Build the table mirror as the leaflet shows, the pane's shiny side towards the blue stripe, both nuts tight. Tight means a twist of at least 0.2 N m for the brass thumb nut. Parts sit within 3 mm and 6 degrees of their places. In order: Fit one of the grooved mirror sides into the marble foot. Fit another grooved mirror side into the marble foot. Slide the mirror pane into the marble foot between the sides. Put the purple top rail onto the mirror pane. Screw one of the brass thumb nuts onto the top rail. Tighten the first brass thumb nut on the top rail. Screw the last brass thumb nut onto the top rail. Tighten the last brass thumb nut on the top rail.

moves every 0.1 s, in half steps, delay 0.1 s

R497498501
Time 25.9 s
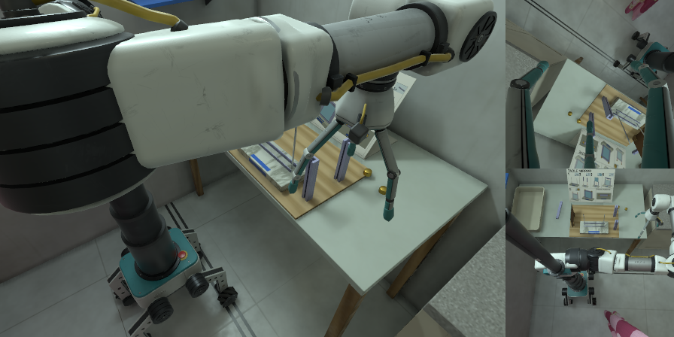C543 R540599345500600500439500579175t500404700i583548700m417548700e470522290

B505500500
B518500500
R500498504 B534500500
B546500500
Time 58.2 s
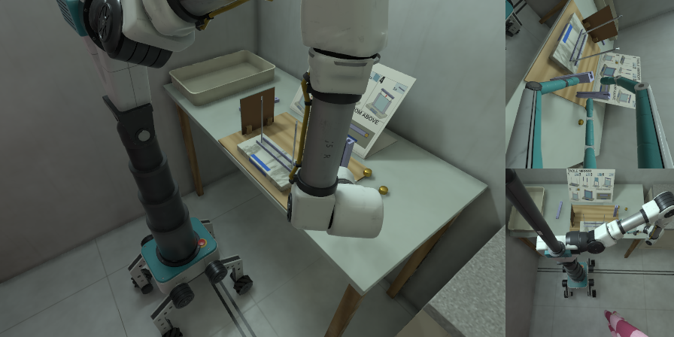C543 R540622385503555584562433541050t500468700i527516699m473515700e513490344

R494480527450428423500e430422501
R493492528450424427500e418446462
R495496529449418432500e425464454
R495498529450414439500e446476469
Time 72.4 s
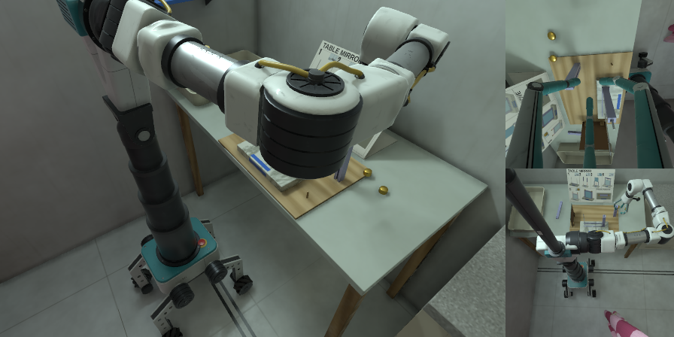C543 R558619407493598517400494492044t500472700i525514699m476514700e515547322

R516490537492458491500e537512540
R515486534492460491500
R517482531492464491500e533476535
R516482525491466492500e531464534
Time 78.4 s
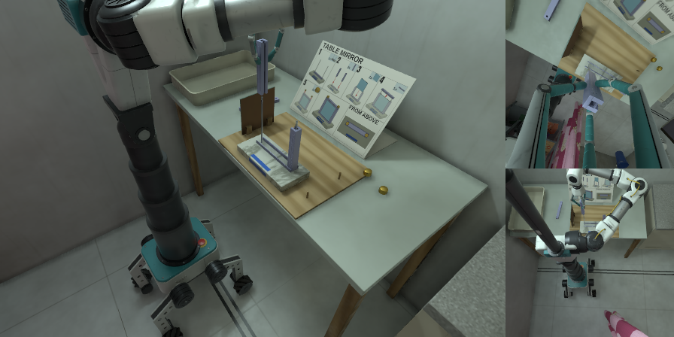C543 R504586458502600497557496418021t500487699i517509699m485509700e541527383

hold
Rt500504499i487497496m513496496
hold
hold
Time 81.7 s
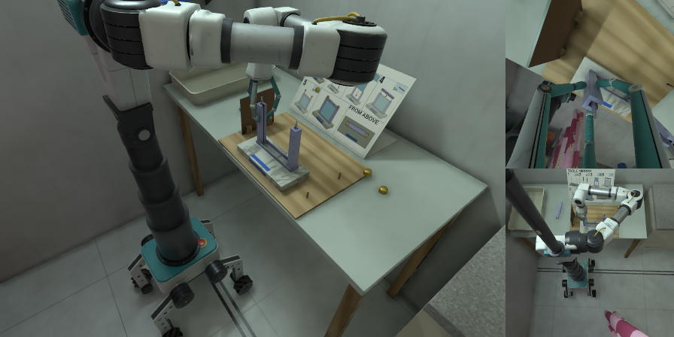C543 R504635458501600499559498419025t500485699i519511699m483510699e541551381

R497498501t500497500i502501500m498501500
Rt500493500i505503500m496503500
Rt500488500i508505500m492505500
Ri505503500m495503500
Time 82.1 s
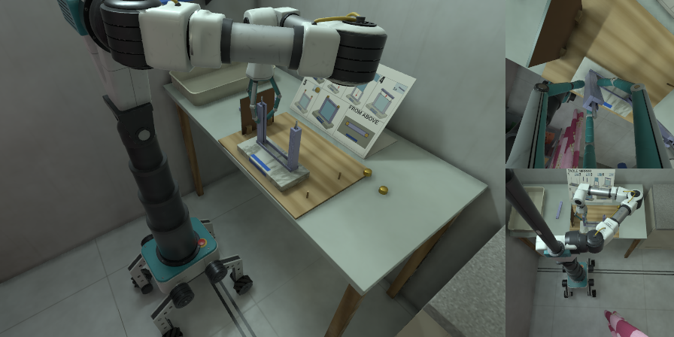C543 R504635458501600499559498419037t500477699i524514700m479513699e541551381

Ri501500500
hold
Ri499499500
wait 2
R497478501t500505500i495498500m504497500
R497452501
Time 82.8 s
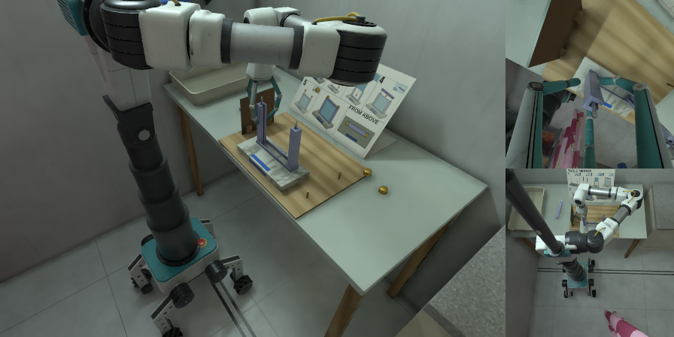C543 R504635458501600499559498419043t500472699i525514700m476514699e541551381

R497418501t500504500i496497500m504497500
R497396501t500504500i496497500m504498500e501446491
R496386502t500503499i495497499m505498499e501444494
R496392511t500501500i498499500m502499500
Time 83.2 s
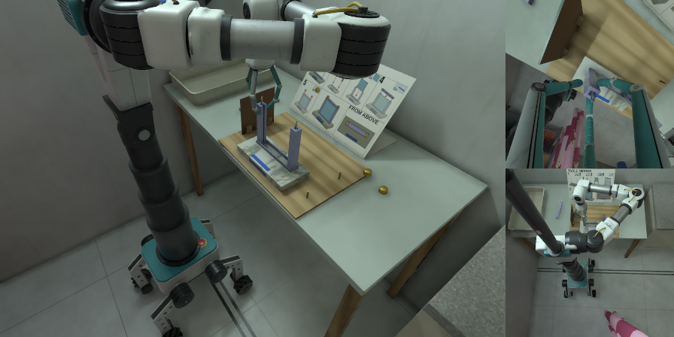C543 R504619458502600499559498419028t500479699i517510699m483510699e542543380

R493418535t500502500i497499499m503499499
R494448566499502502500t500506499i493496498m507496498
R491486599t500500501i499499500m501499500
R491514620502502501500t500499501i503501501m497501501
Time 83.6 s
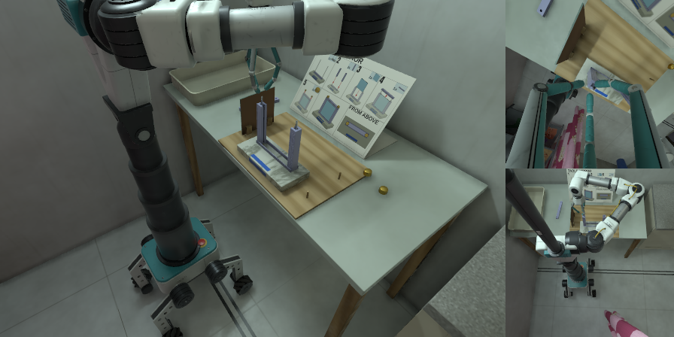C543 R503609465501600499558498419018t500484698i512507698m488507698e542538390

R489540623502502501500
R491556612
R493566581502502501500e489528567
R494566550e492528537
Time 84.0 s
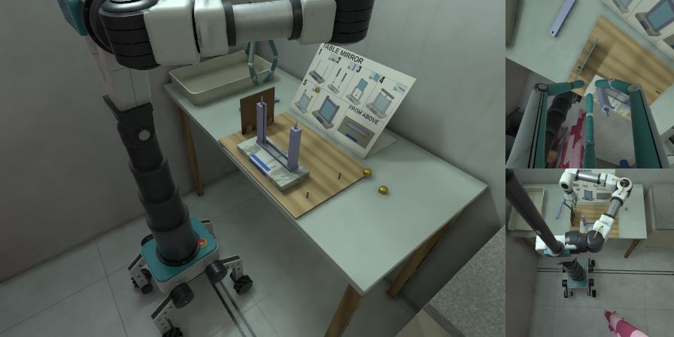C543 R502617487500600498557499418025t500481700i517509699m483509699e540543408

R497546521503502499500e498524508
R496524507e500516500
R497508501
hold
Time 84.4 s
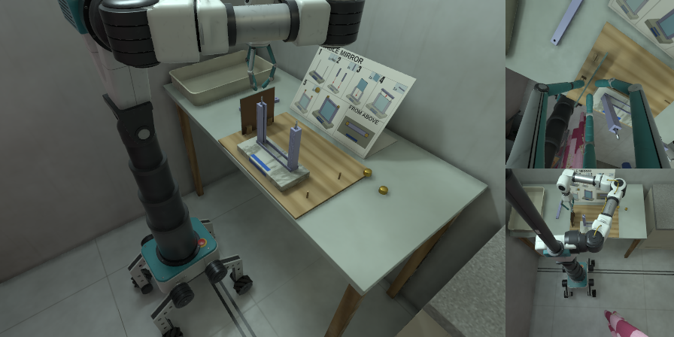C543 R502624490500600499557499418025t500481700i517509699m483509699e540546411

hold
hold
hold
R497516501
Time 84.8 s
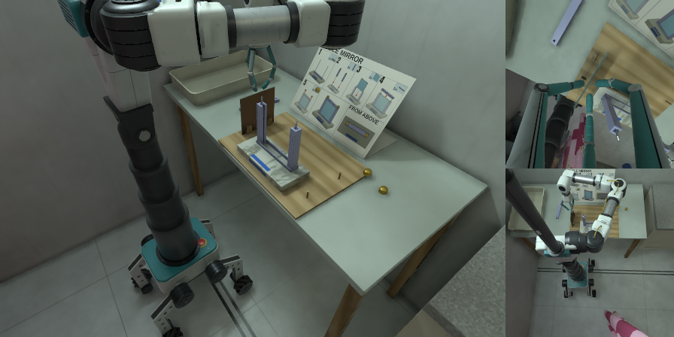C543 R502624490500600499557500418025t500481700i517509699m483509699e540546410

R497538501503500499500
R497568501
R497584501
R497588501
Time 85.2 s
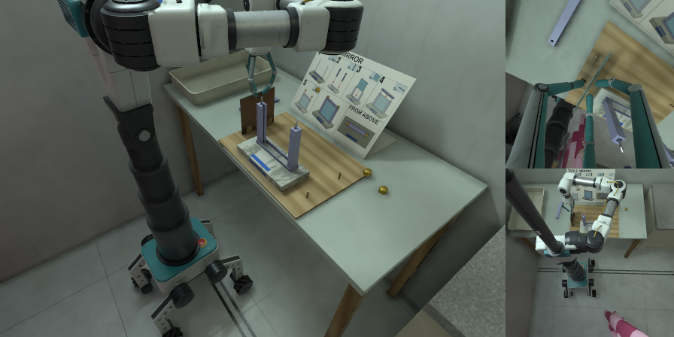C543 R502635490500600500557500418025t500481700i517509699m483509699e539551410

R497576501
R496550500
R496526500
hold
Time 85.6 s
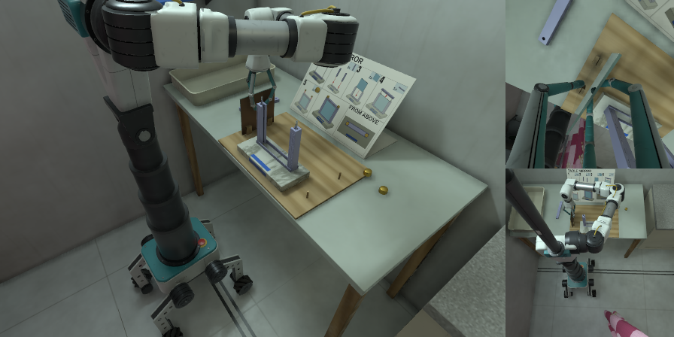C543 R502644490500600500557500418025t500481700i517509699m483509699e539556411

hold
hold
Rt500506500i496498500m504498500
hold
Rt500506500i496498500
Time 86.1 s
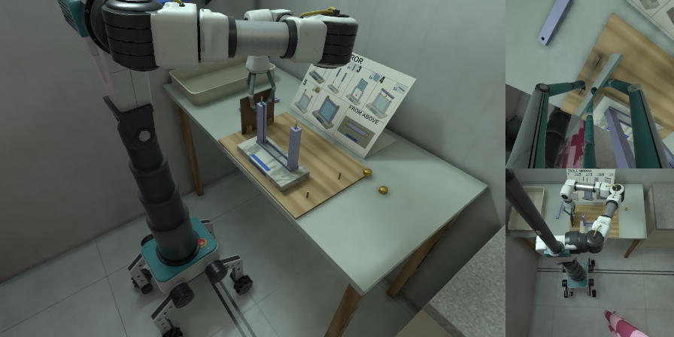C543 R502644490500600501557501418018t500486700i514508699m486508699e539556411

Rt500506500i496498500m504498500
Rt500506499i496498500
Rt500506499i496498500m504498500
Rt500501500i496498500m504498500
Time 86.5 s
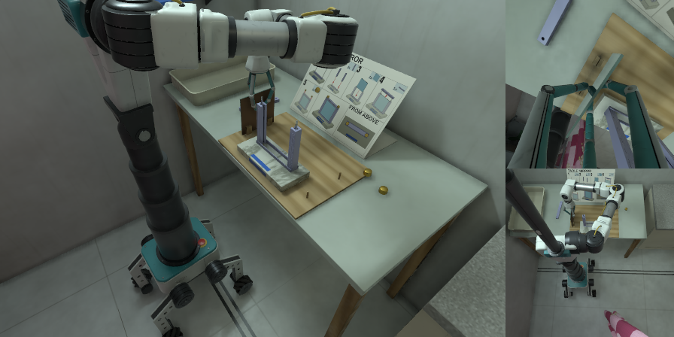C543 R502644490500600501557501418009t500492699i510506700m490507699e539556411

Ri501500500m504497500
Rm504497500
Rm504497500
Rm505496500
Rt500502499i499499500m502498499
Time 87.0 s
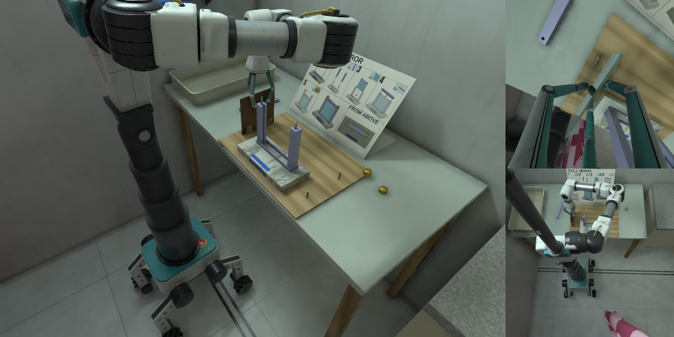C543 R502644490500600501557501418007t500491700i511506700m493505700e539556411

Rt500507497i492495497m507494496
Rt500513495i486492494m513491493
Rt500515494i484490493m517488491
Ri488491494
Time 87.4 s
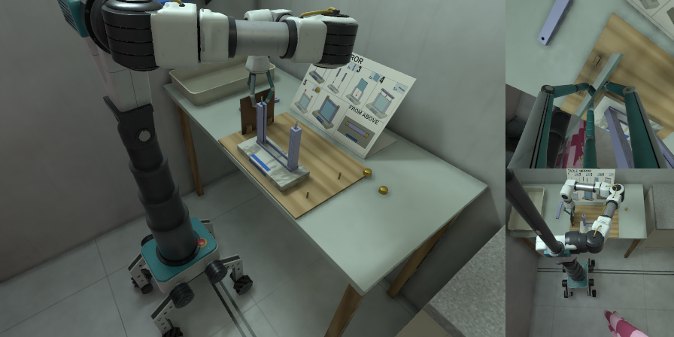C543 R502644490500600501557501418001t500492699i506504698m497504699e539556411

Ri489491495m514488493
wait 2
R497478501
R497456501
R497430501
R497412498
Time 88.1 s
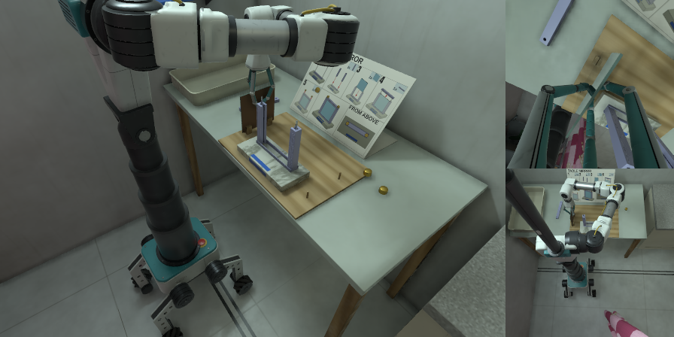C543 R502639490500600501557501418001t500492699i506504698m497504699e539554410

R498392496i490491495m513487493
R499376495e506434485
R500366488
R501362482498496499500
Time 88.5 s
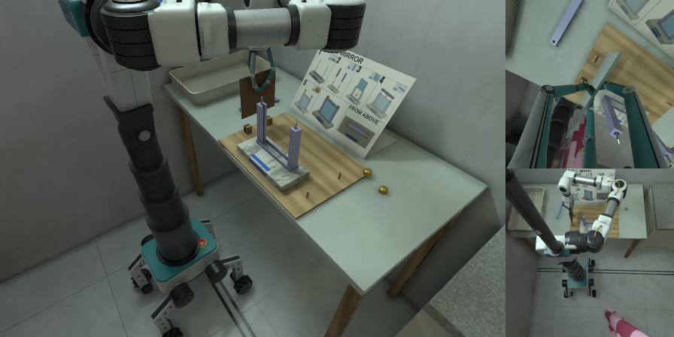C543 R502616489500600501557501418001t500492699i506504698m497504699e540543409

R504366472498472499500
R508368463497446498500
R513374450496422500500i490490495m512486493
R514380436494410499500
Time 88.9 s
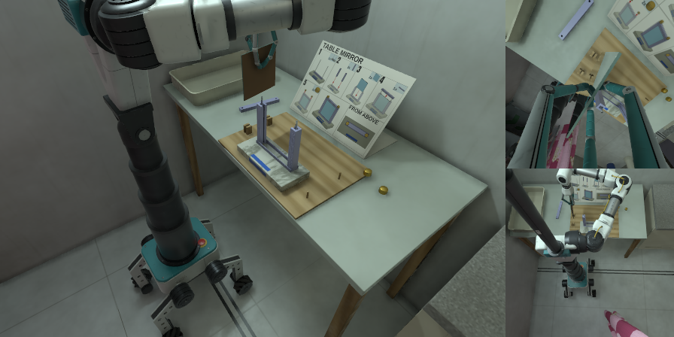C543 R504597483501600500576499435001t500492699i506504698m497504699e540533403

R520394421494406499500
R523408407494404499500e500454408
R528430391494404499500e497462390
R531452382493404500500i491491496m511486493e495480377
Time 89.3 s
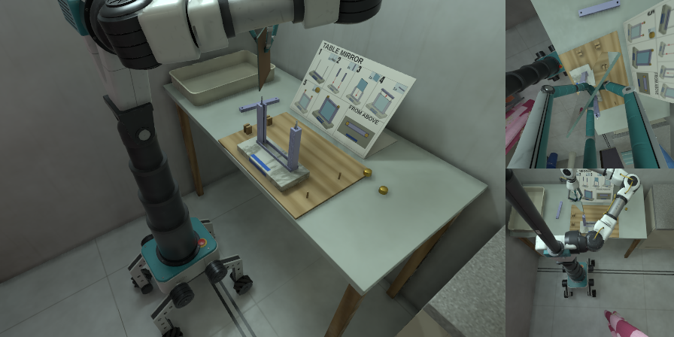C543 R509581468502600498599497486000t500492699i506504698m497504699e540525389

R531482377493404500500e492510373
R532504380492406502500e489528376
R526528399492418502500e488538389
R518540425493432500500
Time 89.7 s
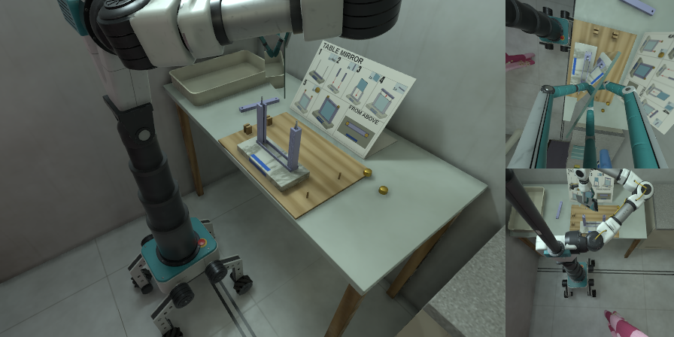C543 R515581445503600496590499544001t500492699i506504698m497504699e539528368

R508538458496456500500
R502526485
R498512499
R496504502t500515494i492491496
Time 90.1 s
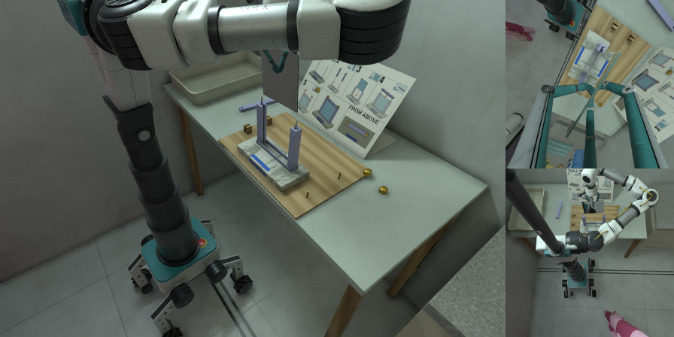C543 R516586441504600495582500557001t500492699i506504698m497503699e538532363

hold
hold
hold
R497500501499504502500
R497504501498506503500
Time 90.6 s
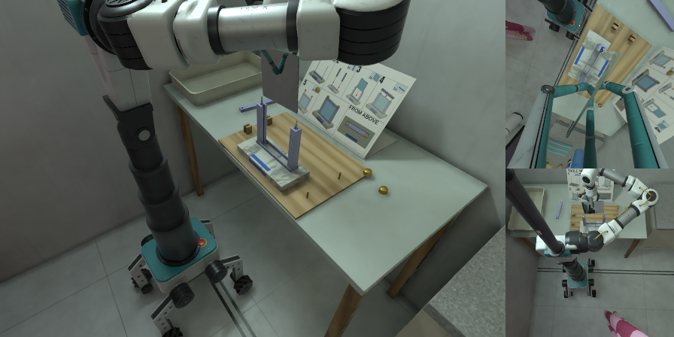C543 R516587442504600495583500556001t500492699i506503698m497503699e538532363

R497508501498506503500i493491496m510485493
R497512501
R496522500
R496534500
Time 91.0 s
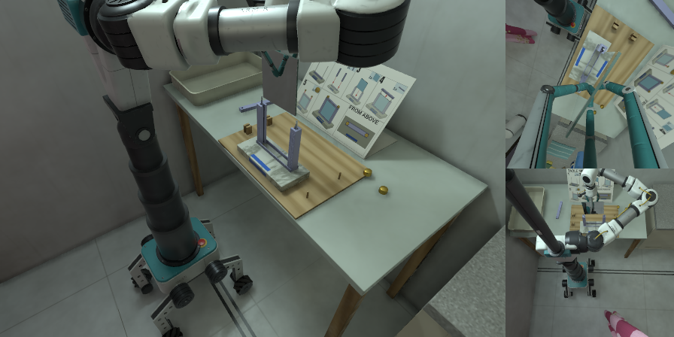C543 R516589442502600494584502554001t500492699i506503698m496503699e538533363

R496538500
R496534502
R494524503
R492516507t499516494i494491497
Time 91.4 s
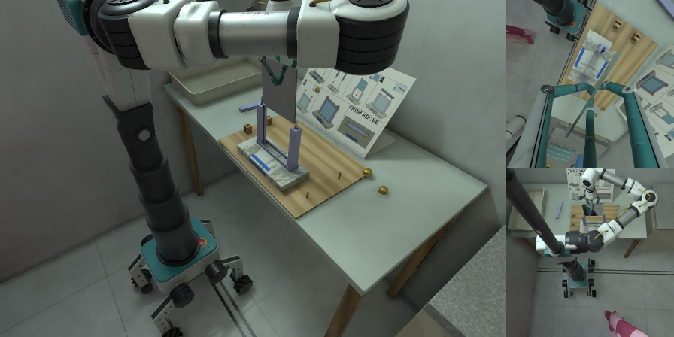C543 R516596442502600494584502554001t500492699i506503698m496503699e538536362

R492512507
R494514503
R499516497503500502500
R502516492505500503500
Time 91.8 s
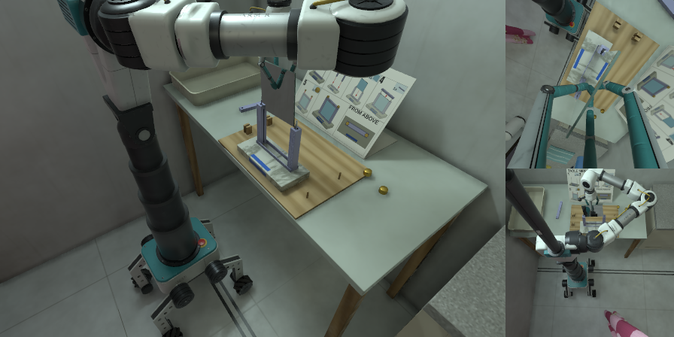C543 R516600442501600494584502554001t500492699i506503698m497503699e538538362

R502510492505500503500
R500502496
hold
hold
